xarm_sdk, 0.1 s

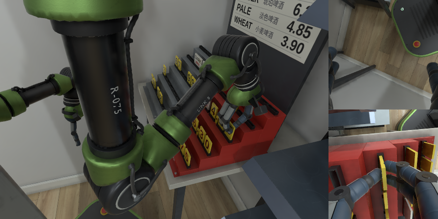R 386 -332 159, -8 5 -100, -76 65 10, 0, tips 0 -9 145, 12 8 146, -12 8 146. L 240 164 -27, 14 -44 -89, -83 43 -35, 126, tips 0 75 145, 12 -74 147, -12 -74 147. Base. Camera -70 -391 549, 65 43 -62, 55 -83 1
right.set_servo_cartesian([386.0, -331.6, 158.7, 174.4, -0.7, -130.4])
right.set_gripper_position(0)
right.move_thumb(0.0, -8.6, 144.7)
right.move_index(11.5, 8.4, 146.1)
right.move_middle(-11.5, 8.0, 146.4)
left.set_servo_cartesian([240.4, 164.2, -27.4, -158.7, -17.8, -124.2])
left.set_gripper_position(850)
left.move_thumb(0.0, 75.2, 145.4)
left.move_index(11.5, -74.1, 146.5)
left.move_middle(-11.5, -74.1, 146.5)
base.move(0.0, 0.0, 0.0)

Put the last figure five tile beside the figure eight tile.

right.set_servo_cartesian([385.9, -331.5, 153.6, 174.4, -0.7, -130.4])
right.move_thumb(0.0, 4.2, 138.7)
right.move_index(11.5, -3.4, 141.1)
right.move_middle(-11.5, -3.8, 141.3)
left.set_servo_cartesian([240.6, 164.0, -27.4, -158.8, -17.8, -124.2])
